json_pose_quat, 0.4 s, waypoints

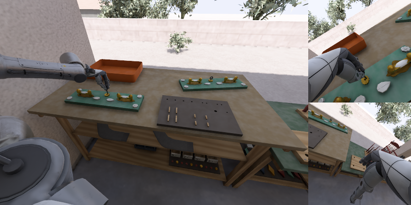R 501 -450 255, 0 0 -100, 100 0 0, 104, tips 9 -10 133, 25 112 135, 7 113 135, -11 113 131. L 547 623 80, 10 -13 -99, -96 -26 -7, 0, tips 17 -43 134, 26 -58 135, 8 -57 136, -11 -47 60. Base. Head 29 39. Camera 128 43 481, 68 38 -63, 49 -87 0
{"right": {"position": [0.501, -0.450, 0.255], "rotation": [0.001, -0.707, -0.707, 0.001], "gripper": 0.104, "thumb": [0.009, -0.010, 0.133], "index": [0.025, 0.112, 0.135], "middle": [0.007, 0.113, 0.135], "ring": [-0.011, 0.113, 0.131]}, "left": {"position": [0.547, 0.623, 0.080], "rotation": [0.019, 0.790, -0.608, 0.079], "gripper": 0.000, "thumb": [0.017, -0.043, 0.134], "index": [0.026, -0.058, 0.135], "middle": [0.008, -0.057, 0.136], "ring": [-0.011, -0.047, 0.060]}, "base": [0.000, 0.000, 0.000], "head": [0.513, 0.674]}

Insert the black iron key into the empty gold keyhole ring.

{"right": {"position": [0.501, -0.451, 0.254], "rotation": [0.001, -0.707, -0.707, 0.000]}, "left": {"position": [0.547, 0.623, 0.077], "rotation": [0.021, 0.788, -0.609, 0.082], "thumb": [0.012, -0.056, 0.130], "index": [0.024, -0.052, 0.133], "middle": [0.007, -0.049, 0.132], "ring": [-0.011, -0.047, 0.061]}, "head": [0.511, 0.675]}
